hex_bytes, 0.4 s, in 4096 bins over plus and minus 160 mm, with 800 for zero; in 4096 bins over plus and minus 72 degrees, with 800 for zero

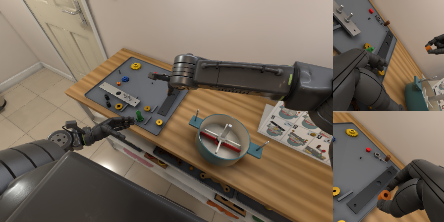R 13 395 378, -23 97 4, 19 0 98, 5, tips 13 26 104, 13 51 105, 6 38 53, -8 35 47, -18 35 42. L -139 456 259, 99 4 -12, -10 -36 -93, 81, tips 13 10 103, 18 -89 104, 3 -90 105, -11 -90 102, -24 -88 86. Base. Camera 583, 0 81 59, 100 0 0

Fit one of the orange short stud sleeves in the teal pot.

7FB7F37F97FD8047FFFFF80080080080080080080080080080080080080080080080180D8048017FE8040008008008008008008008008008008008008008008008006414AF745
